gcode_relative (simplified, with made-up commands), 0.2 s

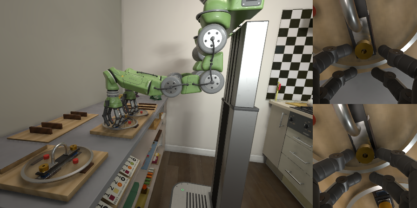R 548 -36 60, 0 0 -100, -96 28 -1, 29, tips 18 -22 147, 18 23 147, -18 13 144, -18 -13 144. L 541 202 60, 0 1 -100, -97 24 0, 34, tips 18 25 146, 18 -25 146, -18 -18 146, -18 18 146. Base. Camera 161 905 344, 20 -96 -22, -98 -21 3

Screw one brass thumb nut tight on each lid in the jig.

T1 G91 G1 X-0.9 Y0.6 Z0.4 A0.0 B0.1 C3.5 S28.1
T1 M100 (middle) 0.0 3.0 1.0
T1 M100 (ring) 0.0 -2.3 0.7
T2 G91 G1 X-0.9 Y-0.3 Z0.2 A0.0 B0.0 C3.2 S30.9
T2 M100 (thumb) 0.0 -2.5 0.3
T2 M100 (index) 0.0 2.9 0.5
